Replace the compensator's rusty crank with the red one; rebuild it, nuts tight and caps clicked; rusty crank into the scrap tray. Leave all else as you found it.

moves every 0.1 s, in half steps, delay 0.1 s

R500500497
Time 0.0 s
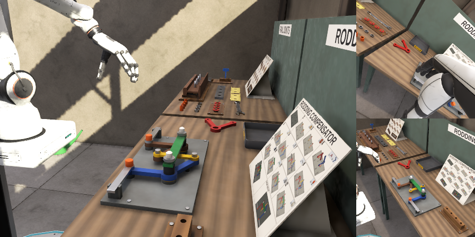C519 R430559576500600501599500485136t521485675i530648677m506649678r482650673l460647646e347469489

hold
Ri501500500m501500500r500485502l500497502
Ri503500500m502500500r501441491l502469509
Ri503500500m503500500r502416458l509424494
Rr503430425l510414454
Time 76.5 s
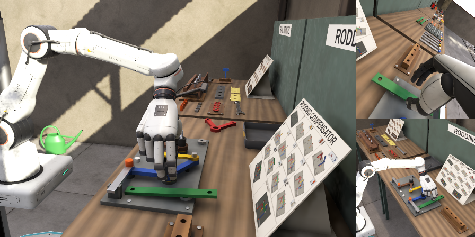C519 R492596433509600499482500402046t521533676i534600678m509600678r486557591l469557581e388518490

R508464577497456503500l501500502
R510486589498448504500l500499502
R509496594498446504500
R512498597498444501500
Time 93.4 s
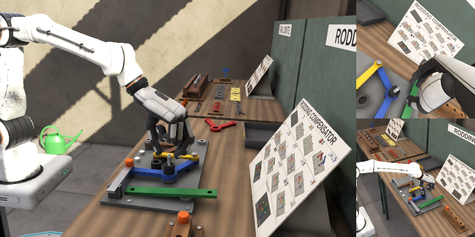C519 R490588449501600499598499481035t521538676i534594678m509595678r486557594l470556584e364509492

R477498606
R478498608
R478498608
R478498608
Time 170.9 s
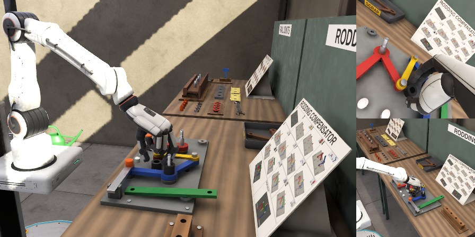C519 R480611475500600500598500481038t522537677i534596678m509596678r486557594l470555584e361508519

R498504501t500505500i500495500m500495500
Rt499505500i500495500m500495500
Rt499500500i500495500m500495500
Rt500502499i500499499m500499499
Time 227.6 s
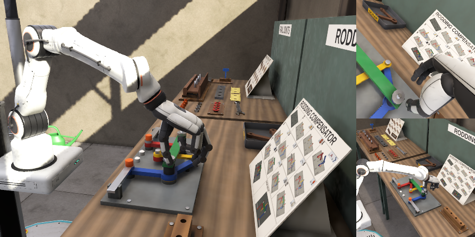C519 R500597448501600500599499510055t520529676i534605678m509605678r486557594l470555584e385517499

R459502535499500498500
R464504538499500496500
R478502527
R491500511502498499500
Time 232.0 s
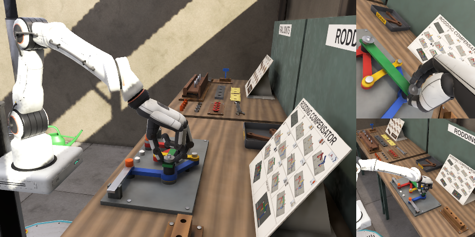C519 R490598455503600500599497510029t521542677i534593678m509592678r486557594l470555584e375512506

Rt503530490i497483495m499482494r500500496l501501496
Rt504541483i497478492m499477490r500500496
Ri497479493m499479491r500500496l501501496
R498498501500510500500i497478493m499479491r500500496l501501497
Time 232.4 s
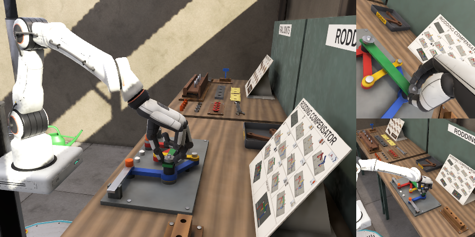C519 R490598455503600500599497511024t521545676i534591678m509589678r486557590l470556581e375512506

R498498501500524500500r500500496l501501497
R497498503500538500500m499479491r500501496l500501497
R498498501500546500500t506540484r499501496l500500497
R498498501499548498500t509540484r499501496l500501497
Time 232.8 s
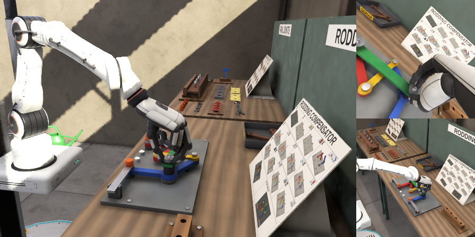C519 R490598456503600500599497489023t517545676i535590678m509589678r486558585l470558576e373511509

R498498501497546500500
R498498501498544501500t513540483m499478490r500501497l500501498
R498498501498542501500
R498498501498544501500r500502498l500501498
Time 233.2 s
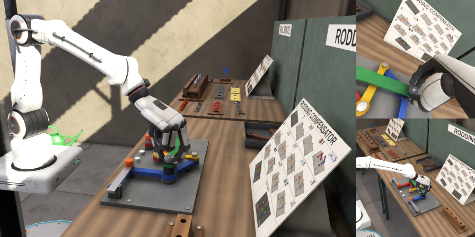C519 R490598456503600499590497457023t515545676i534589678m509589678r486558581l469559573e369509514

R498498501500546500500
R498498501500548500500t514540484r499502499
R498496501498546501500
R498496501498538501500t516540484m498477490
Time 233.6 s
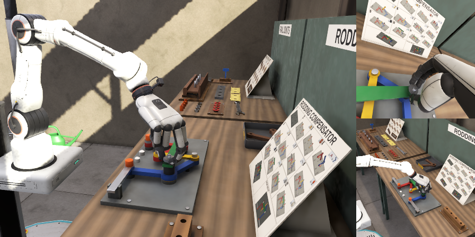C519 R490598456503600498571496430023t515545676i535589678m510590678r486560580l469559572e369509516

R498496501498528501500
Rt518540483
hold
hold
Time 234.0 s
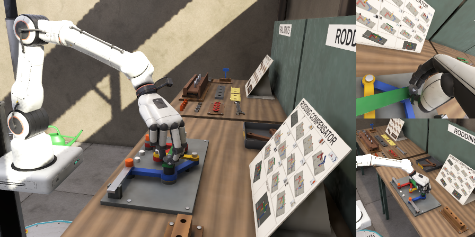C519 R490598456502600497560496420022t514545675i535589678m510590678r485560580l469559572e371510516

Rt520541483
hold
R498496501
Rt521541482
hold
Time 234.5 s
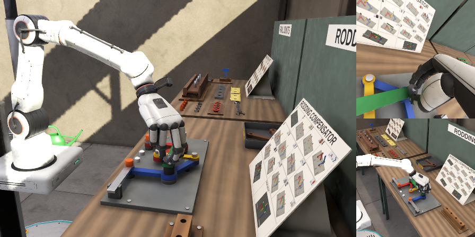C519 R490598456502600497560496420023t515545676i535589678m510590678r485560580l469559572e371510516

hold
R500494503t513526492i497487496m499486494
Rt502504499i499498499m500497499
Rt500499500i500501500m500501500
R498494501502504499500t500499500i500501500m500501500
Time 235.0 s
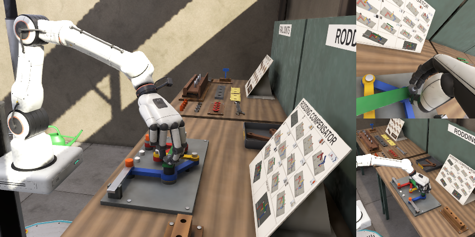C519 R490598456502600497560496420024t515545676i535589678m510590679r485560580l469559572e371510516

Rt501499500i500502500m500501500
R498492501t501498500i500502500m500502500
R498476501t503494500i500506500m500505499r500499502l501498503
R497458505500498500500t505494500i499504500r500499505l500498505
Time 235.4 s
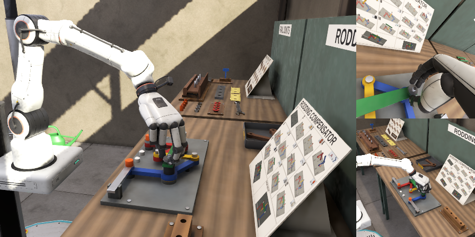C519 R491597456503600497559496419030t515542676i535592678m510593679r485560580l469559572e371510516

R482450526501488502500t505497500i499501500m499502499r501496507l501497508
R469452550500478503500m499499500r500498509l501498507
R457468573500468503500t502501501l500500504
R450486587501462502500r500501505l500500502
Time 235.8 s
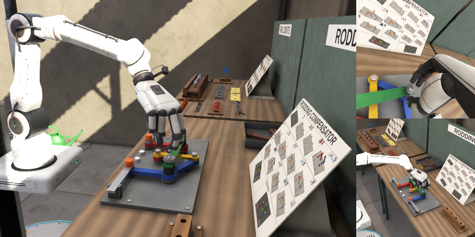C519 R486586463502600497568496427037t520537676i534595678m509596678r486557589l469556581e361508521

R447498592503458500500r500500503l501500502
R447500589503458503500r500500503l501500502
R449500588503460503500l501500502
R449502591504460502500
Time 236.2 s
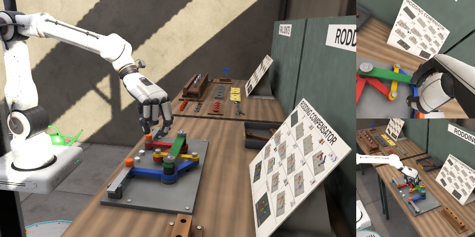C519 R476586480502600497585497447036t521538677i534595678m509595678r486557593l470556583e347507525

R450516587505460503500
R455534580505462503500l500499501
R469560556504474502500
R482578531504486502500
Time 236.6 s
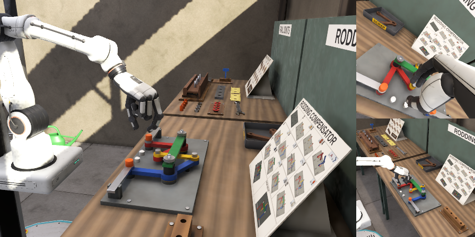C519 R466589499501600498597498475036t521538677i534595678m509595678r486557594l470556584e334509529

R492576512
R497564503
R499542498
R499528498
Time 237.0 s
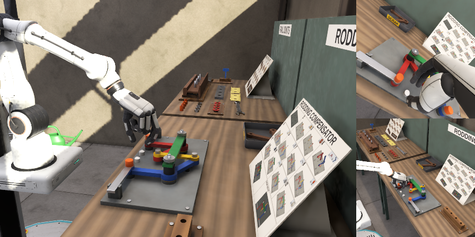C519 R464606503500600500598500481036t521538677i534595678m509595678r486557594l469555585e336508528

R497514500
hold
R500498500
hold
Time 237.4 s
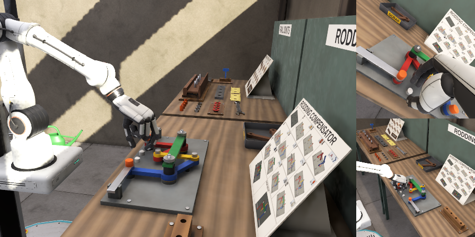C519 R463609503500600500598500481036t521538677i534595678m509595678r486557594l469555585e336508528

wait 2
R500500497
hold
R502500499
R500500500
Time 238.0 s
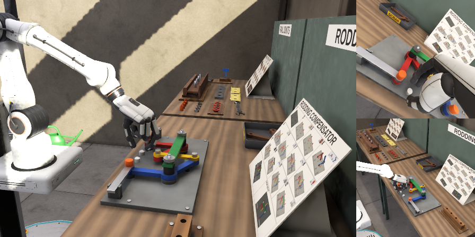C519 R464609503501600500598499480036t521538677i534595678m509595678r486557594l469555585e337508528

hold
hold
R499516498t500506500i500495500m500495500
R499532498
R498528501t500506500i500495500m500494500
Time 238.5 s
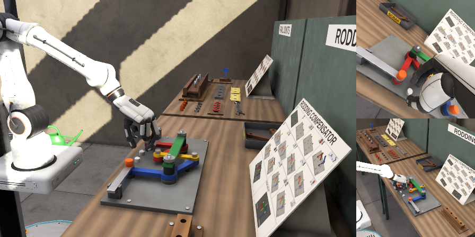C519 R464610503501600500598499481034t521539677i534594678m509594678r486557594l469555585e337508528

R498514501t500505500i500495500m500494500
R500504500t500505500i500495500m500494500
Rt500505500i500495500m500494500
Rt500505500i500495500m500494500
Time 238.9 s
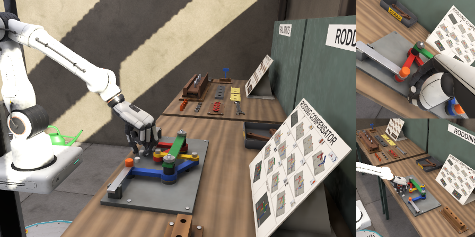C519 R464615503500600500598500481019t521546677i534587678m509586678r486557594l469555585e339508527

Rt500505500i500495500m500494500
Rt500501499i500495500m500499499
Rt500506498i499498499m500498498r500500499l501500499
Rt501511496i499497498m500496497r500500496l501501497
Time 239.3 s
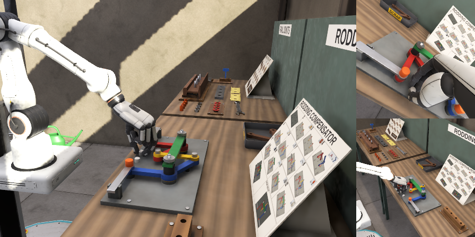C519 R464614503501600500598499481012t521548677i534582679m509582678r486557594l469555585e339508527

R499500498t501514496i499497498m500495498l501501496
Ri499496498r500500496l501501496
R499496498t501511497i499495498m500494498r500500496l501501496
R500480500r500500496
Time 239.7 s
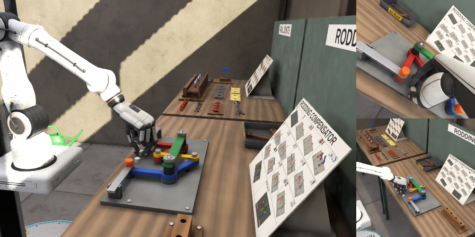C519 R464615503501600500598499481010t521551676i534583678m509582678r486557590l470556581e339508527

R500460500t501511497r500501496l500501497
R500436500r500501496l500501497
R500422500r500501496l500501497
R507416502t501512496i498494498m499493497r500501496l500501497
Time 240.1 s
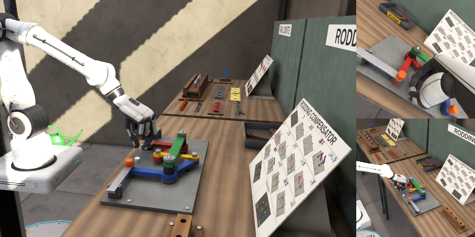C519 R464604503501600500598499480010t521551676i534583678m509582678r486558584l470558576e334509528

R518420503r499501497l500501497
R545434506
R568452513r499502498l500501499
R585476517
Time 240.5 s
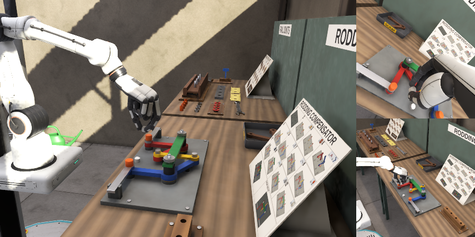C519 R468589504501600500598499480010t521551676i533583678m509582678r486559581l469559573e336508528

R591492517
R592500519
R591504517
R578514515
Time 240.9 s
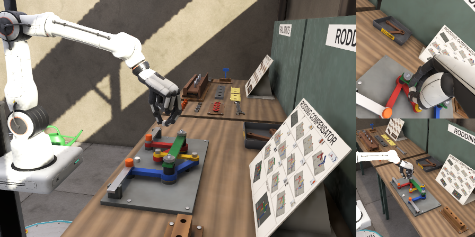C519 R488586508499600500598501480010t521551676i533583678m509582678r485560580l469560572e354507524

R557522512
R531518505
R508510501
R497504500
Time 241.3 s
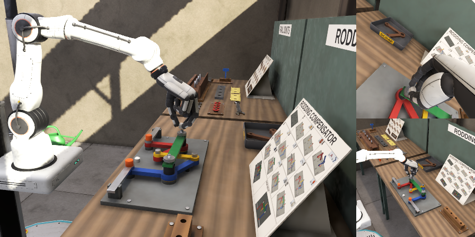C519 R501590511499600500598501481010t521551676i533583678m509582678r485560580l469560572e367508522

hold
hold
hold
hold
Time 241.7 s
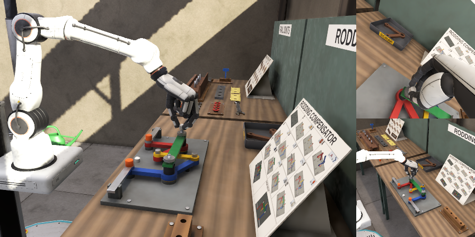C519 R501591511500600500598500481010t521551676i533583678m509582678r485560580l469560572e367508522

hold
R496498498
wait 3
R499500498
R499502498500498500500
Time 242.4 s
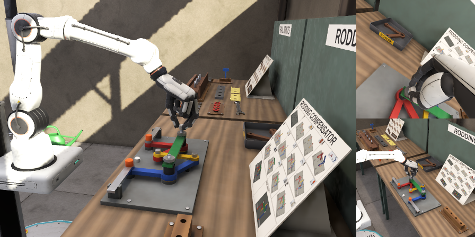C519 R501591511501600500598499480010t521551676i533583678m509582678r485560580l469560572e366508522

R499504498
R499506498
hold
R497502500
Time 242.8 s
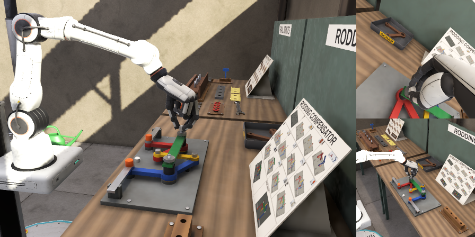C519 R501592511500600500598500481010t521551676i533583678m509582678r485560580l469560572e367508522

hold
hold
Rt501515496i499492498m500492497r500501500
R499502498t502527490i498486495m499486493r500500501l501499501
